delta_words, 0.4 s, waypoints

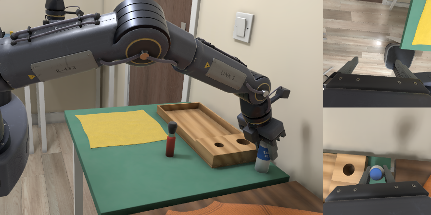R 313 398 771, 42 87 27, 54 0 -84, 35. L -371 275 1217, 0 100 0, 39 0 -92, 110. Base. Camera 455, 3 36 93, 100 -8 0

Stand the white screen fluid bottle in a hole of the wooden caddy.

R left 20 up 70 away 40 tipaway 0 close 10 L right 0 tipaway 0 B501501501
